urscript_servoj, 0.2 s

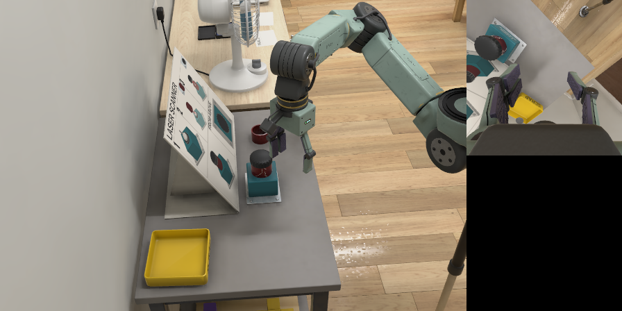R joints 45 115 -65 112 -57 102 19, 586 127 208, 0 0 -100, -84 54 0, 78. Torso joints 578. Base. Camera 438 976 954, 24 -72 -65, -96 -26 -7
servoj([0.7900, 2.0079, -1.1289, 1.9567, -0.9879, 1.7719, 0.3297])
rq_move(90)
set_torso([0.578])
set_base([0.000, 0.000, 0.0000])

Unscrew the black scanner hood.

servoj([0.8225, 2.0045, -1.1568, 1.9457, -1.0055, 1.7574, 0.6482])
